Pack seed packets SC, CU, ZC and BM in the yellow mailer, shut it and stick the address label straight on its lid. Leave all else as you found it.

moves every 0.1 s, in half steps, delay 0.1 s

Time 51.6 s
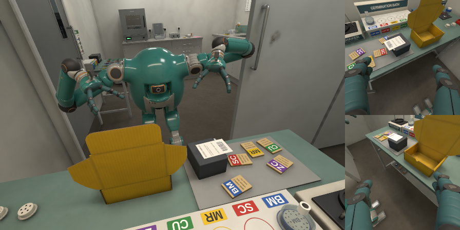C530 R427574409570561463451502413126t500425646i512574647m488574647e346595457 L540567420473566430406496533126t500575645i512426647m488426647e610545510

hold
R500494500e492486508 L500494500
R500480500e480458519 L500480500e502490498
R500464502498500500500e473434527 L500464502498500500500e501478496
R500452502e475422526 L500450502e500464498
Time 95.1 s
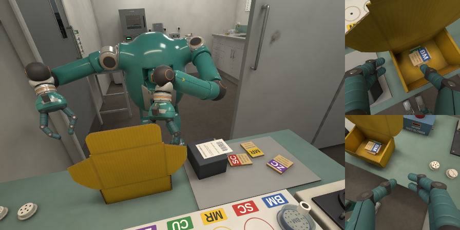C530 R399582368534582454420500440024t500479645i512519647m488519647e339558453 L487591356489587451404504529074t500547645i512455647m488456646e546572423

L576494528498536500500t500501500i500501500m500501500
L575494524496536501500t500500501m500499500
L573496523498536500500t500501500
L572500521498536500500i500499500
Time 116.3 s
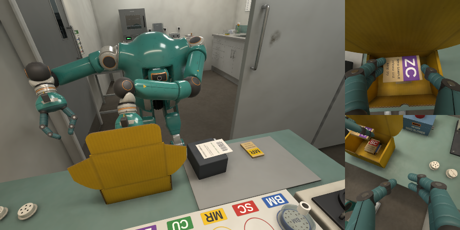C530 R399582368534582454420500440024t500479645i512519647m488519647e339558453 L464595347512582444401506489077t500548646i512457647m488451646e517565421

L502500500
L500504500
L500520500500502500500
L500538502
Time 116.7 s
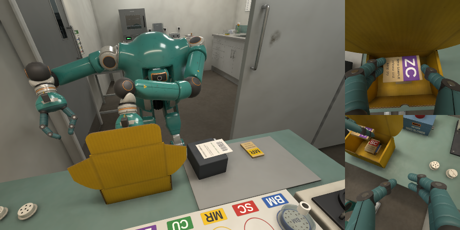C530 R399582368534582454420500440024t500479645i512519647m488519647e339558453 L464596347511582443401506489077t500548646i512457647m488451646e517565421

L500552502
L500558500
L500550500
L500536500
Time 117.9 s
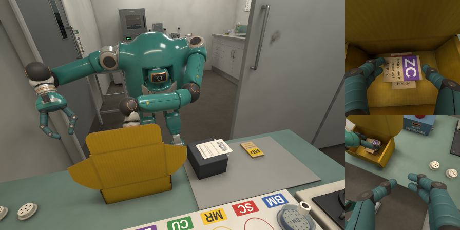C530 R399582368534582454420500440024t500479645i512519647m488519647e339558453 L464613347511582443401506490083t500551646i512454647m488448646e517574425

Lm500499500
hold
hold
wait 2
R505498493500496500500 L500486500t500505499i500495499m500496500e503488493
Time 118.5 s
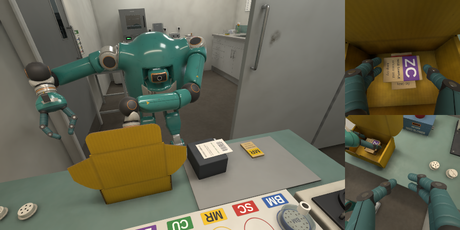C530 R399582368534582454420500440024t500479645i512519647m488519647e339558453 L464613347511582443401506490090t500554646i512447647m488446646e517574425

R509494484500492500500 L500470502e504482489
R512492479498488500500 L499452504t500504500i500496500e504480489
R515492476500486500500 L500436508t500492500i500505500m500505500e505478487
R518488469500484500500 L507418515500506500500t500485500i500512500m500512500
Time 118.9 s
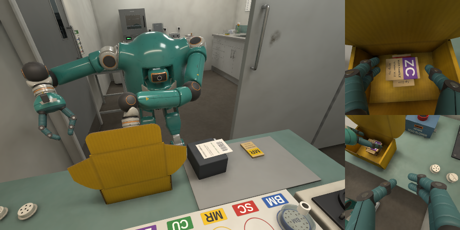C530 R401581364537582456424500435024t500479645i512519647m488519647e340556448 L464605347511582443401506490098t500558645i512443647m488443646e518569422

R520486463500482500500 L519408520502512500500t500487500i500512500m500512500
R522486462500480500500 L536408523502520500500i500512500m500512500
R522488462500478500500 L548414524500526502500i500512500m500512500e569484489
R522488460500478500500 L556422522500532502500t500498500i500512500m500512500e578486491
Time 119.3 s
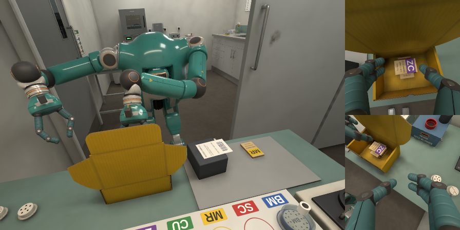C530 R405578357543582462434500425024t500479645i512519647m488519647e344553438 L469586352504582443400506502070t500544645i512457647m488457646e529566419

R524486460500480500500 L558428520500534502500t500495500i500512500m500512500e575484496
R524488460500480500500 L556442510500534502500t500490500i500512500m500512500
R522486460498480500500 L551454501500534502500t500488500i500512500m500512500
R522488460500480500500 L549474491502536502500t500488500i500507500m500507500
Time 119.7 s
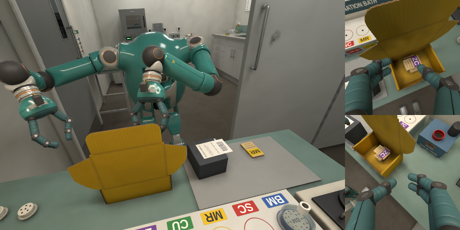C530 R411575348549582470447500415024t500479645i512519647m488519647e350553426 L481571355488582444404504527048t500537646i512472647m488472647e544563419

R524486460500480500500 L547484483502536502500t500488500i500505500m500505500
R524486460500478500500 L546494477500534502500t500499500i500502500m500501500
R521488458500478500500 L545498473500534502500t500496499i500506499m500505499
R522488460500480500500 L545500473500536500500t500497500i500501500m500501500
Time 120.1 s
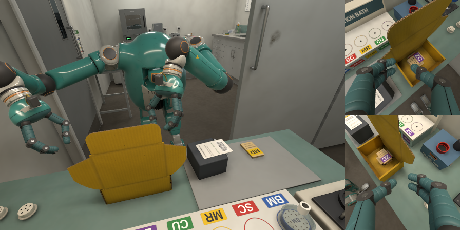C530 R416572339553582479462500407024t500479645i512519647m488519647e360553414 L491568352473583451414503552032t500527646i512478647m488478647e554562421

R522486460498480500500 L545498473500536500500t500494499i500502499m500503499
R522486460498480500500 L543498474500534502500t500498500i500500501m500500501
R522488462500480500500 L543498474500534502500t500499500i500502500m500501500
R522490469500484502500 L544500476500534502500t500495499i500505499m500504499
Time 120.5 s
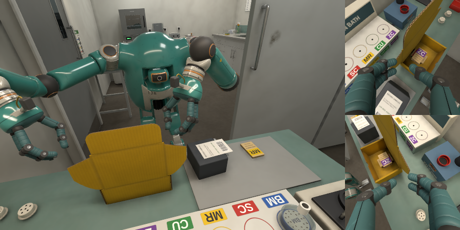C530 R420570332556582486475500403024t500479645i512519647m488519647e369550407 L499568347461582459429501570025t500523645i512480646m488480646e558560422

R517490474500488502500 L542500476500534502500t500499500i500501500m500501500
R511492477500488500500 L533498480500526500500i500498500m500499500
R508494482500490500500 L522498487498518500500t500501501m500498501
R506498490 L511500493498510500500
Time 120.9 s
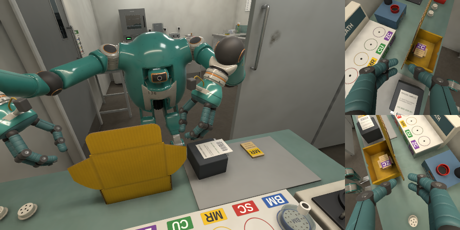C530 R424567325557582493488500401024t500479645i512519647m488519647e381544398 L508567342451582471449500586023t500521645i512481646m488481646e559554421

hold
hold
hold
R511514502 L490516500502498500500
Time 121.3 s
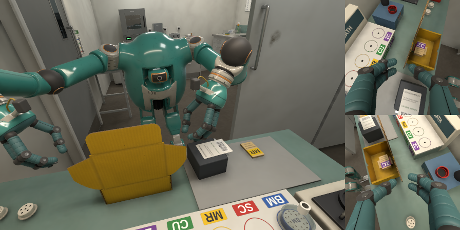C530 R425567325557582494489500401024t500479645i512519647m488519647e382544398 L508567341450582472451500587024t500521646i512480646m488480647e559554421

R522530505 L480532500
R531540509 L472542502500496500500
R533542511498502500500 L470544503
R533544511 L470548503500496498500
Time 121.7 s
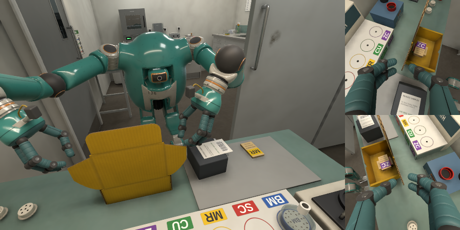C530 R429573326557582494488500401024t500479645i512519647m488519647e381548399 L505573341450582471450500586024t500521646i512480646m488480647e558558421

R533542509500502498500 L469544501500494500500
R526534508500508498500 L478532501500488500500
R518520506500516500500 L488516501500478500500
R509508504500526500500 L492506502500470500500
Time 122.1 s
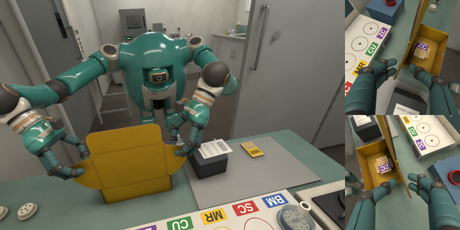C530 R436581328557582491485500401024t500479645i512519647m488519647e380556401 L499582342452582469445500584024t500521646i512480646m488480647e556564422

R505502505500534498500 L492502502500466500500e505510505
R503500505500538498500 L495500503500464500500
R505500503500538500500 L495500503500464500500
R505500503500536500500 L494500501500464500500
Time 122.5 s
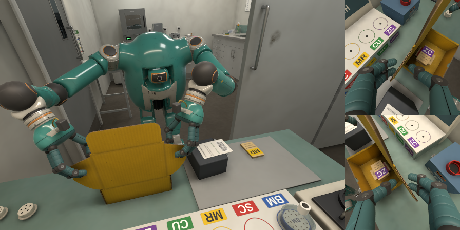C530 R437583329553582478462500407024t500479645i512519647m488520647e375559405 L498583342462582458426500567024t500521646i512480646m488480647e556567424

R505500503500536500500e480500513 L494500501500462500500
R503500505500538498500 L493500506500462502500m500501499
R500500510500538498500 L495500507502464502500
R500498510500538498500 L496500509502464500500
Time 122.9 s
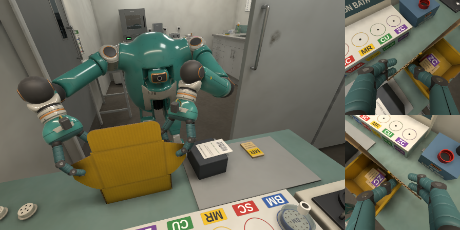C530 R438583329544582462435500424024t500479645i512519647m488520647e370560408 L497583342476582448409500541024t500521646i512480646m488480647e553569423

R502500510500538500500 L494500510500464500500
R502500510500536500500 L492500508500462500500
R505500511500536500500 L492500508500462500500
R505500511500538500500 L492500508500464500500
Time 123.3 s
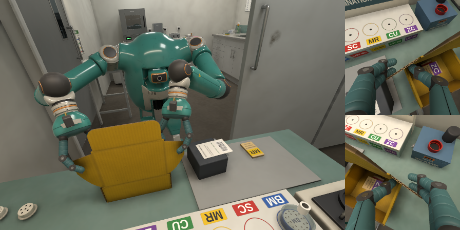C530 R438583331532582452417499445025t500479645i512519647m488521647e370561409 L496583344492582444401500514025t500521646i512480646m488478647e547570423

R507498511500538498500 L490500508500464500500m500504499
R509498512500538498500m500498499 L488500509502462500500e465490491
R509500512500538500500t500500501 L486500509502462500500m500505499
R511500514500536500500m500497499 L484500510500466500500m500506499
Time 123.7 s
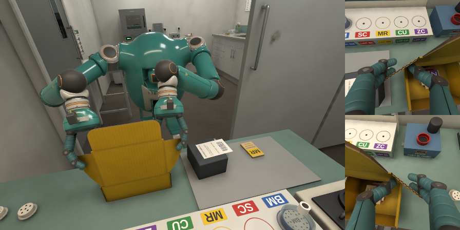C530 R438582333519581445406500467025t500479645i512519647m488522647e372562408 L494583346506582443401500490025t500521646i512480646m488477647e542569421

R514500517500534498500m500496499 L480502511500468500500
R519500520500526500500 L474502512500476500500m500507499
R526500523502518500500t500499500m500494499 L466500512500484500500m500507499
R530500524 L465500508502492502500
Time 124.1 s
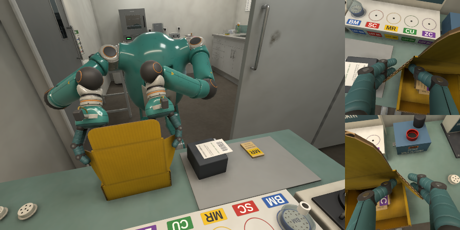C530 R441583337505581442400500491025t500479646i512519647m488524647e378564405 L491583348519582446406500467025t500521646i512480646m488478647e533568420

R531500520503502497500m500492498 L466500504503500503500m500508498
R518498508508494492500m500491498e503496497 L481496498503508512500m500508498
R505496497513486487500t500502499m500495498 L497494495504514520500m500506498
R498494490516482482500t500505499i500495499m500496499 L508494492508516525500t500496499i500502500
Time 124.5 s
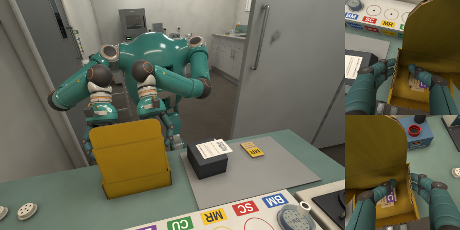C530 R446582340506583444400503493026t500479646i512521647m488521647e381565403 L485583349517583447406497466025t500521646i512480646m488479647e529567420

R495494489520482479500t500507498i500494498m500495498 L510494492508518527500t500493498i500504499m500506498
R493494489516484482500t500508498i500493498m500493498 L510494492507516521500t500492497i500506498m500507497
R496494493511488485500t500506498i500494498 L505496495503512516500t500494498m500508498
R499498496t500505498i500494498m500493498 L502496498502506508500t500496499i500505499m500508498
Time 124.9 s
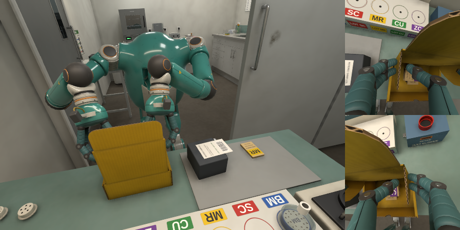C530 R445581338526587458404519481015t500487644i512517646m488519646e378564405 L487582347494587452405481477015t500514643i512483645m488481646e535570421

Ri500494499m500493498
Ri500494499 Lt500498499i500505499m500507498
Rt500499501i500497500m500496499 Lt500500501i500503500m500505499
Rt500500501i500496499m500496499 Lt500499500i500504499m500506498
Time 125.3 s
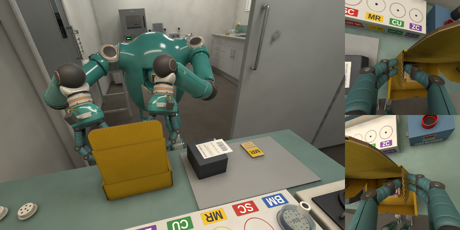C530 R445581338528587460404522480009t500490642i512515646m488516646e378564405 L487581347491587452405479479010t500511643i512484645m488484646e535570421

Rt500501500i500495499m500495499 Lt500499500
Rt500503499i500494498 Lt500497499i500506498m500506498
Rm500494498 Li500505499
Ri500494499 Li500505499m500506499
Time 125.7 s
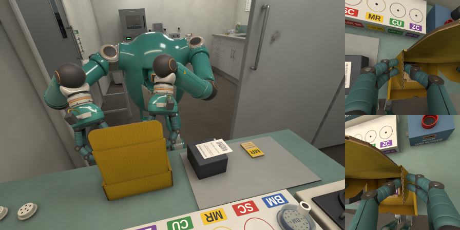C530 R445581338528587459404522480007t500491643i512515646m488515646e378564405 L487581347491588452405479479008t500510643i512485646m488485646e535570421

Rt500501500i500494499 Li500505499
Rt500501500 Lt500499500i500506499m500506499
R502500502t500501500m500495499
Rt500501500i500494498 Lt500499500i500506498
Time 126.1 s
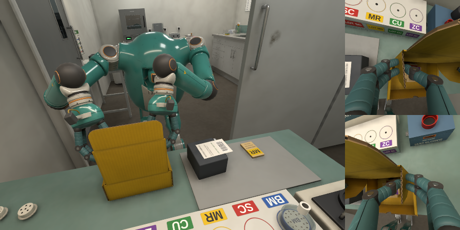C530 R445581338528587459404522481004t500492642i512513646m488514645e378564405 L487581347491588452405479478005t500508642i512485646m488487646e535570421

Rt500501500 Lt500498500i500506498m500505498
Rt500501500i500494498m500496499
Rm500496499 L496500501498502500500i500507498m500505498
R502504508494498499500t500501500i500493498 L495502507494502499500e511508504
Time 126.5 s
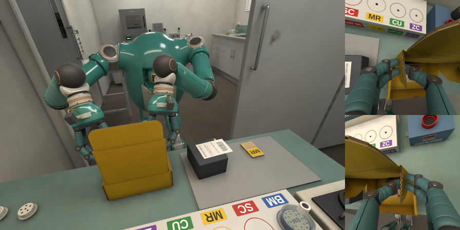C530 R445581338528587459404522481003t500493642i512513646m488512646e378564405 L487581347491587452405479479002t500507642i512486646m488489646e535570421

R500506516485498497500t500502500 L495506513487500497500
R495510526476500495500m500496499 L493510524476500495500t500498499m500505498
R495514532470500492500m500496499 L491512531468500493500
R496520536466498493500t500502499i500493498m500495499 L489518535465500491500
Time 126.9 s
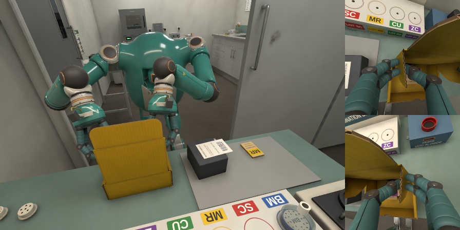C530 R444582340530582451405522478002t500493643i512513646m488512646e373568409 L487582350493582444404479481002t500507643i512487646m488489646e538575424

R496522536466498493500t500503499i500493498 L489520535465500491500
R498526535465500491500m500496499 L491524533465500491500
R497528533463500492500e463546572 L491528531465500491500m500504499e509562551
R499532531465498491500m500497499 L492530528464502494500e499570560
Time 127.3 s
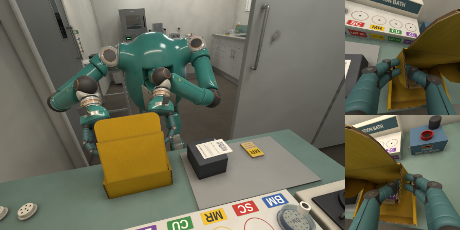C530 R442585347534565432406521473001t500493643i512512646m488510646e364577422 L485586357497565424403480486002t500507643i512487646m488490645e543586431

R498534529465498491500 L492532526464502494500e500568566
R500538527465498491500 L493536524465500491500e499562568
R501538524465498491500 L493536522465500491500e497558570
R501538522465498491500 L492538520463500492500t500497499e498554572
